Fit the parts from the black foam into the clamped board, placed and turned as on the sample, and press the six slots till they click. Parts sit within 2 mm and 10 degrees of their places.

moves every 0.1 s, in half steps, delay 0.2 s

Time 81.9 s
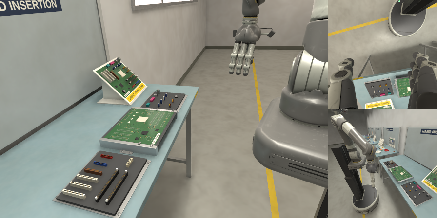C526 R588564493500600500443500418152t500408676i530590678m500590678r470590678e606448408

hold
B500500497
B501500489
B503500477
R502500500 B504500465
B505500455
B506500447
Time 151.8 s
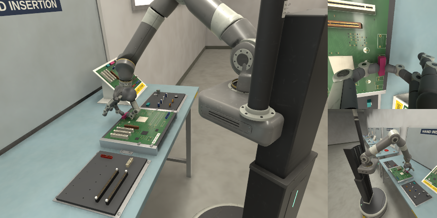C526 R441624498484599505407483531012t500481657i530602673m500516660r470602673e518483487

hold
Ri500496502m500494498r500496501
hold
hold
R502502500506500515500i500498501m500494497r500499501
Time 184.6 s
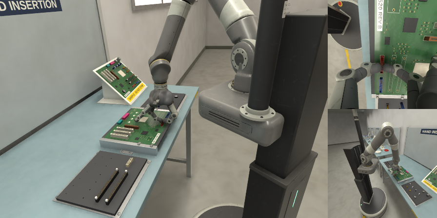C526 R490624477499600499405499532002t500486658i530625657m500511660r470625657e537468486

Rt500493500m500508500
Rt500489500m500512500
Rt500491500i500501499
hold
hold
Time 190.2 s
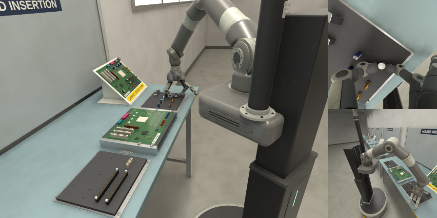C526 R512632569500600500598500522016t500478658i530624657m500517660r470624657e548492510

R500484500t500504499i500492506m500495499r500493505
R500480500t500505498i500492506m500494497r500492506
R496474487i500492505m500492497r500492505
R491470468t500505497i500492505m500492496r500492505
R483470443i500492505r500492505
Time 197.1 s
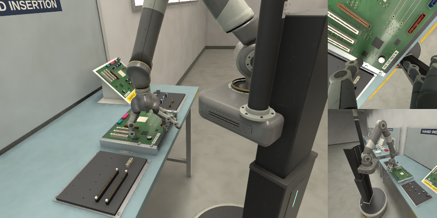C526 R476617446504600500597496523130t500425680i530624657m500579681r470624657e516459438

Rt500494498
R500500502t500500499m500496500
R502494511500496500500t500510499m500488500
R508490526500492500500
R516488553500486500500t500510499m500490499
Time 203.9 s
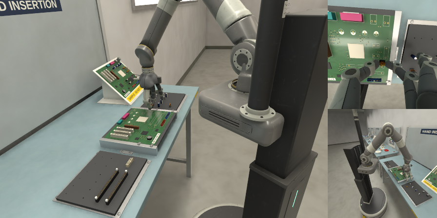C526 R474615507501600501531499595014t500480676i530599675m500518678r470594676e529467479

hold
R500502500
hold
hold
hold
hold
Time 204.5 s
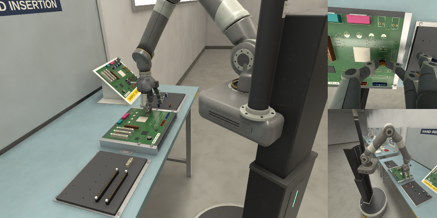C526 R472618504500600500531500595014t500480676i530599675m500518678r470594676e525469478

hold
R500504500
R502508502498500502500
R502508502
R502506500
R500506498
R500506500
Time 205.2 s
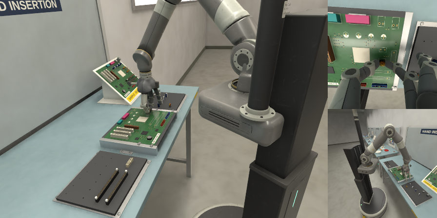C526 R472619505500600499531501595014t500480676i530599675m500518678r470594676e525470480

R500506502
R500506500
hold
hold
hold
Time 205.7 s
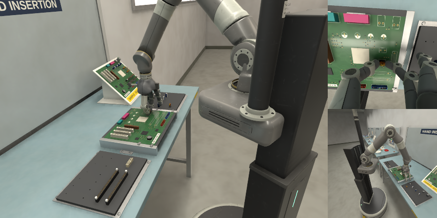C526 R472621504500600499531501595014t500480676i530599675m500518678r470594676e524471480

Rt500503499m500496499
R500500500t500499500m500499500
Rt500498500m500502500
Rt500497500m500503500
Rt500496500m500504500
Rt500496500i500502499m500504500r500502499
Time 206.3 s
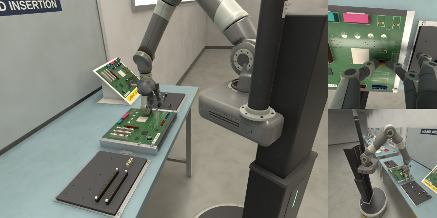C526 R472621504500600499531501595016t500479676i530599675m500519678r470594676e524471480

Ri500512493r500513493
Rt500498500i500516490r500517491
R500494500i500519487m500501500r500521488
R500482500i500514490r500514491
R509468508i500510492r500512491
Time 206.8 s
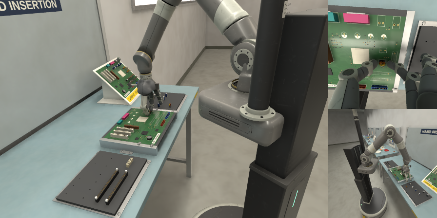C526 R472621504500600499531501595025t500474676i530610668m500523678r470607669e524471480

R521458522i500506495r500508493
R539460545r500506495
R562470571500500500500i500502498r500504497
R577486587
R584504593
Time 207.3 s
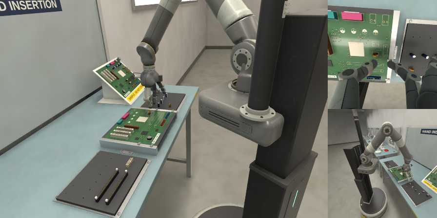C526 R477612510500600500531500595026t500474676i530624658m500524678r470622658e531466479

R577524585i500503497e541522547
R565542573e529532549
R544546552e514532541
R522538524502500498500e500524526
R507526507i500504496
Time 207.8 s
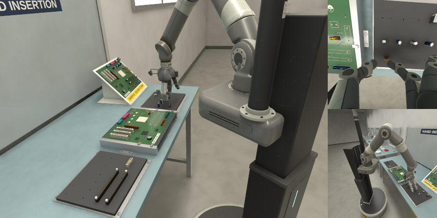C526 R499617534499600499531501595026t500474676i530622660m500524678r470625657e543470490

hold
hold
Ri500503497
hold
Ri500503497
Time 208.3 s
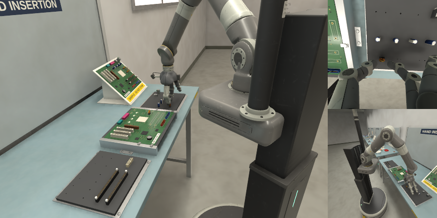C526 R500621536500600500531500595026t500474676i530622660m500524678r470625657e543473494

hold
hold
R500510498i500503497
R500518498
R500522500
R500522500500502500500i500503497
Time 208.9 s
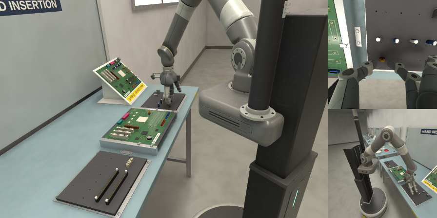C526 R500623536500600500531500595026t500474676i530620661m500524678r470625657e542474494

R500518500
R500510502i500503497
R500504500i500503497
Ri500503497
Ri500503497
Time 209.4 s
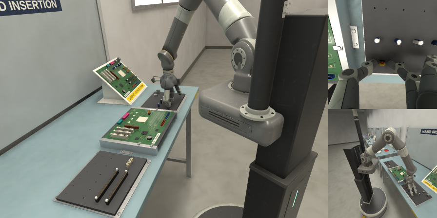C526 R500627536500600500531500595026t500474676i530618662m500524678r470625657e541477497

Ri500503497
Rt500504500i500508493m500496500
Rt500505500m500495500
Rt500505500
Rt500505500m500495500
Rt500505500m500495500
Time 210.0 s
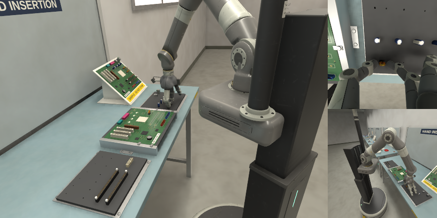C526 R500627536500600500531500595023t500475676i530618663m500522678r470625657e540477496

Rt500501500m500499500
Rt500503499i500502498m500495498r500498501
Rt500505497i500497503m500491496r500494505
R500500500i500493506r500492506
R500494500t500507498i500491507m500490497r500492506
R500488500i500492506m500491497r500492506
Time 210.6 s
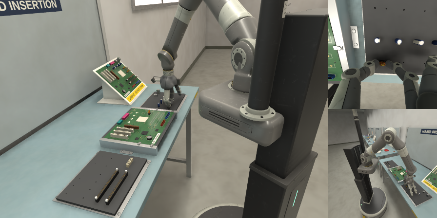C526 R500627536500600500531500595015t500480676i530620661m500518678r470622659e541477496

R500480500i500493505r500492505
R496474497t500506498i500495503r500492505
R486468488i500496503r500492505
R468462475i500496502r500492505
R439462454i500496502r500492505
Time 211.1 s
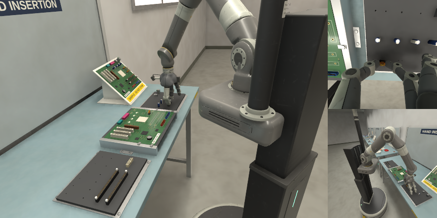C526 R500623536500600500532500595014t500480676i530609669m500518678r470610668e542474495

R414468433i500499500r500492504
R401480421r500491504
R399488421e449500467
R409500426
R423510439
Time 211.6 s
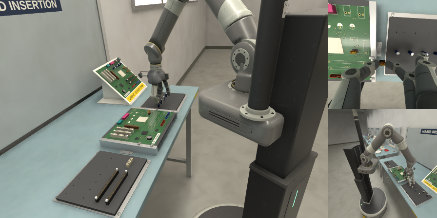C526 R482614521500600500531500595014t500480676i530601675m500518678r470598674e533469484

R448516459
R475518480
R493512495
hold
R500500500500500502500
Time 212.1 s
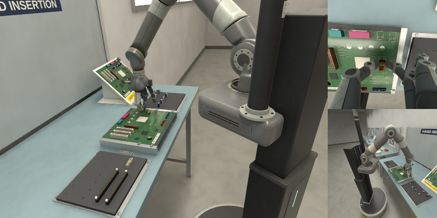C526 R464617507501600500531500595014t500480676i530601675m500518678r470595676e521472479

hold
hold
hold
hold
R500504500498500502500
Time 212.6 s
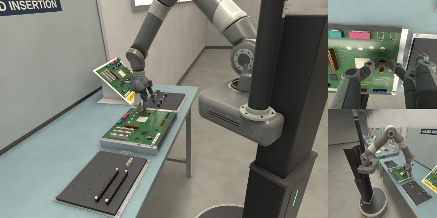C526 R464618507500600500532500595014t500480676i530601674m500518678r470595676e521473480

R500508500495500503500
R502510502
R502508502
R500506498
R500504498
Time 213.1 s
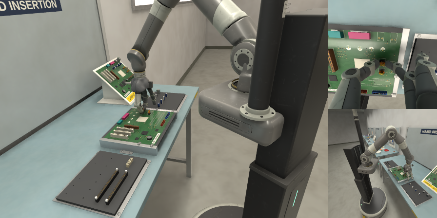C526 R464619507498600498531503595014t500480676i530601674m500518678r470595676e522474482

R500506500
R500506502
hold
hold
hold
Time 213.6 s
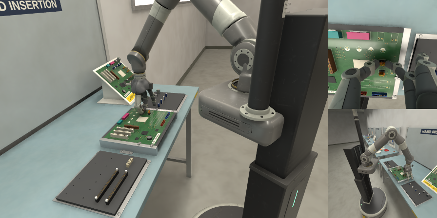C526 R464621507498600498532503595014t500480676i530601674m500518678r470595676e521475482

Rt500503499i500504498m500495499
Rt500501500i500501500m500499500
Rt500498500m500501500
Rt500497500m500503500
Rt500496500m500504500
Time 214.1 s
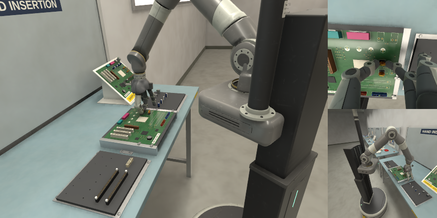C526 R464621507498600498532503595015t500480676i530603674m500518678r470595676e521475482

Rt500495500i500508495m500505500r500509496
Ri500516489r500516492
Ri500513491r500521488
Ri500515489r500519488
Rr500514489
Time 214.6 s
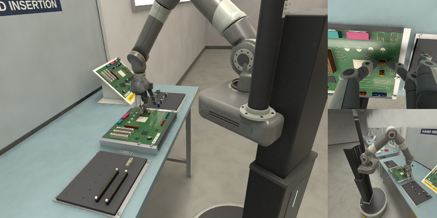C526 R464621507498600498532503595026t500474676i530607671m500524678r470605671e521475482

R500494500r500509493
R500482500
R505470507i500505496r500503497
R513462520i500505496
R526462543i500505496r500501499
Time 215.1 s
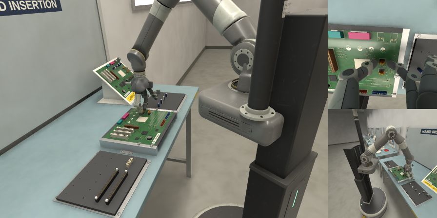C526 R464618507498600498531502595027t500474676i530618663m500524678r470624658e522474482

R539468569500500498500i500504497r500505496
R549478587r500505496
R555490596500500498500r500502498e538512539
R557504598502500498500e535520544
R555516598r500501499
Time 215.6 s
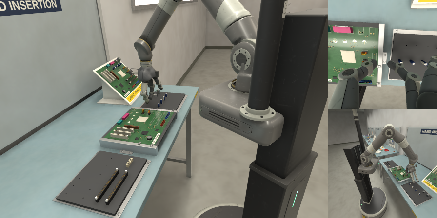C526 R472610522499600499531502595027t500474676i530624658m500524678r470625657e530470484

R549528587
R539538571
R527540547502500498500
R513532522
R503520505
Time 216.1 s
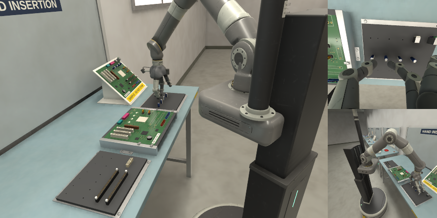C526 R487617548500600499531501595027t500474676i530624658m500524678r470624658e538479497

hold
R500502498
hold
hold
hold
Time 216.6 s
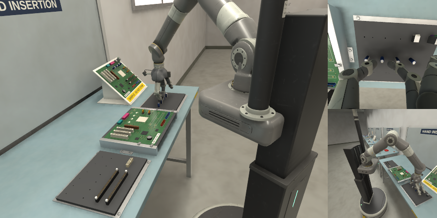C526 R488621549500600500531500595027t500474676i530624658m500524678r470624658e537482499

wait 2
R500506500t500503499m500497499r500501499
R500512500t500506498i500498501m500492497r500498502
R500514500t500502499i500501499m500497499r500501499
R500514500t500504499i500499500m500495499r500499500
R500510500t500499501i500504496m500503502r500502498
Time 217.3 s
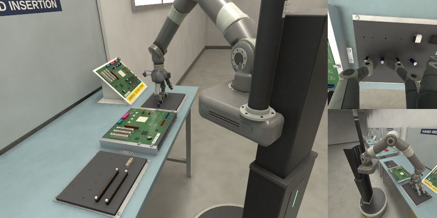C526 R488622549500600500531500595020t500477675i530621660m500520677r470622659e536483499

R500506500t500502500i500503497m500498500r500502498
Rt500499501i500503497m500502501r500503497
Rr500505496
Ri500503497
Ri500503497r500503497
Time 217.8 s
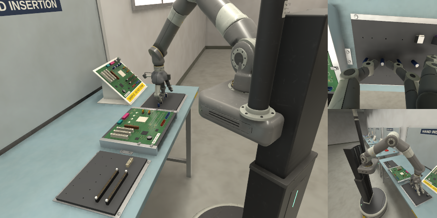C526 R488624549500600500531500595018t500478675i530619662m500519677r470620661e536484500

Rt500504500i500508493m500496500r500503497
Rt500505500i500508493
Rt500505500m500496500
Rt500505500m500496500
Rt500505500m500496500
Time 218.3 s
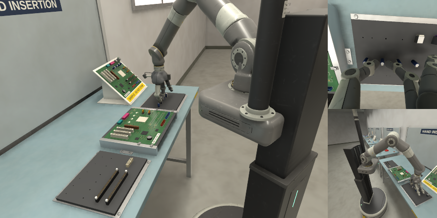C526 R488624549500600500531500595014t500480676i530621661m500517678r470620661e536484500

Rt500505500m500495500
Rt500502499m500497499
Rt500504498i500500499m500493497r500501499
R500500500t500505497i500495504m500491496r500496503
R500494500t500507497i500492506m500490496r500493506
R500488500i500493505r500493505
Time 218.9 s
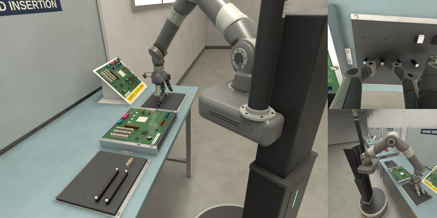C526 R488624549500600500531500595009t500483676i530621661m500515678r470620661e536484500

R500482500i500496503r500495503
R498476498t500506498i500499500r500496503
R490468486i500501499r500493504
R478464470
R461466443r500497502
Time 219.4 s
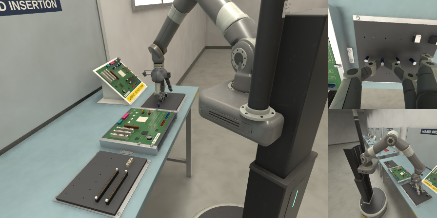C526 R488620549500600500531500595008t500484676i530607671m500515678r470610669e536482499

R446470420r500496502
R436476407e474472457
R432482404
R434490404i500504497r500497501
R433494402r500496502
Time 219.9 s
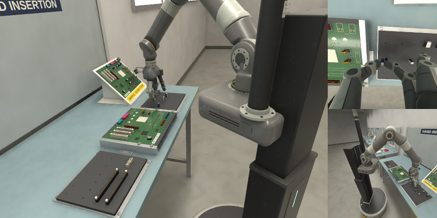C526 R478612535500600500531500595008t500484676i530604673m500515678r470604673e532474489

R433498400
R434502404r500496502
R443508416
R453514430
R469518454
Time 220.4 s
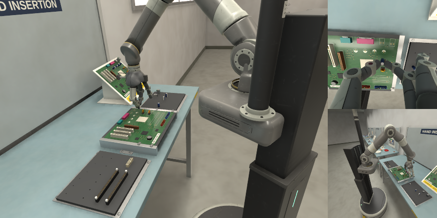C526 R457610505500600500531500595008t500484676i530602674m500515678r470597676e520471476

R485518479
R497512495
R500504500
hold
hold
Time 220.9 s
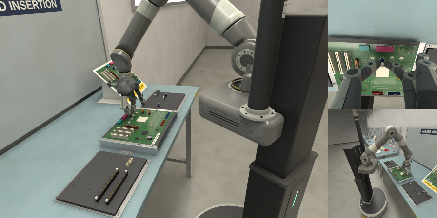C526 R450615494501600500531500595008t500484676i530601674m500515678r470596676e514473472

hold
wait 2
R500504500
R500508500500500502500
R500508500
R502506500
